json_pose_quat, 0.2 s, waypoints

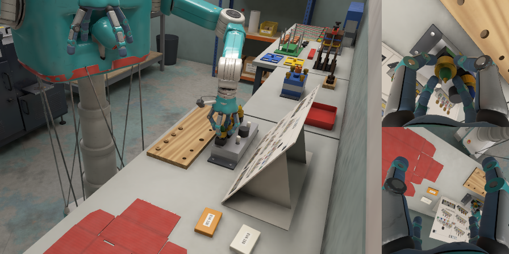R 416 -199 1242, 0 0 -100, 0 100 0, 126, tips 0 -73 123, 72 0 123, 0 72 123, -72 0 123. L 492 188 906, 1 0 -100, -96 -28 0, 38, tips 0 26 123, 26 0 123, 0 -26 123, -25 0 123. Base. Camera 1009 -571 1434, -57 65 -50, 73 68 6
{"right": {"position": [0.416, -0.199, 1.242], "rotation": [0.001, 0.000, -1.000, 0.000], "gripper": 0.126, "thumb": [0.000, -0.073, 0.123], "index": [0.072, 0.000, 0.123], "middle": [0.000, 0.072, 0.123], "ring": [-0.072, 0.000, 0.123]}, "left": {"position": [0.492, 0.188, 0.906], "rotation": [0.000, -0.799, 0.601, -0.003], "gripper": 0.038, "thumb": [0.000, 0.026, 0.123], "index": [0.026, 0.000, 0.123], "middle": [0.000, -0.026, 0.123], "ring": [-0.025, 0.000, 0.123]}, "base": [0.000, 0.000, 0.000]}

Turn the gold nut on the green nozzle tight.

{"left": {"position": [0.492, 0.187, 0.906], "rotation": [0.001, -0.929, 0.370, -0.003], "gripper": 0.039, "ring": [-0.026, 0.000, 0.123]}}
